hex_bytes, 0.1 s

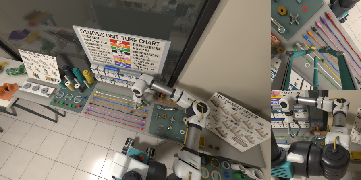R 21 864 359, 0 100 1, -100 0 -5, 23, tips 0 -18 199, 16 9 199, -16 9 200. Base. Camera 972, 0 86 51, 100 0 0

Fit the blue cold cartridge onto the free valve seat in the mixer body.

8238B385881A80A754DCF800800800800800800800800800800800800
